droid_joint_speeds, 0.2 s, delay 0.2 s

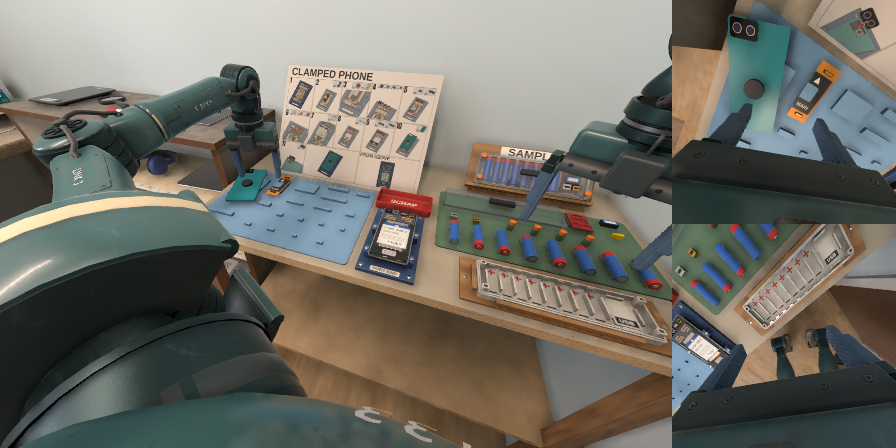R joints 110 3 -91 68 -71 97 -114, 479 38 175, 0 0 -100, 0 -100 0, 110. L joints 100 92 -91 77 -93 98 -150, 340 639 65, 1 1 -100, 71 -71 0, 84. Torso joints 256. Base. Head 48 40. Camera 86 63 394, 51 57 -64, 74 -67 0

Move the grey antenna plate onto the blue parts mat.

[0.00, 0.00, 0.00, 0.00, 0.00, 0.00, 0.00, 0.00, -0.09, -0.24, 0.06, 0.42, 0.08, -0.01, 0.48, 0.24, 0.000, 0.000, 0.000, 0.00, 0.00, 0.00]
